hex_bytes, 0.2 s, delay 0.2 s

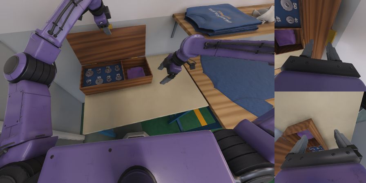R 144 422 353, -34 94 9, 2 10 -99, 90. L -170 279 577, 4 86 51, -19 -49 85, 45. Base. Head -6 60. Camera 607, 0 87 50, 100 0 0

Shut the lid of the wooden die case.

83F85E7E97FD7F28120008188437EE800800800847800800800800800
